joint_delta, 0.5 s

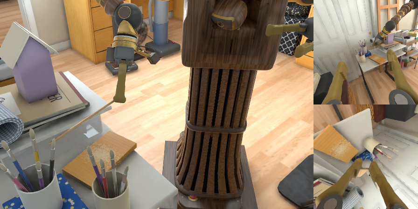R joints 140 62 27 131 51 51 -18, 473 -319 914, 64 -4 -77, 76 17 62, 19. L joints 149 37 8 142 100 -51 2, 376 86 1043, 41 -91 -7, -91 -41 8, 100. Torso joints 328. Camera 1108 -173 1348, -81 -7 -58, -8 100 0

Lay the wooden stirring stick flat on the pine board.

R352427454550289595505481 L497500500500500499498500 T501
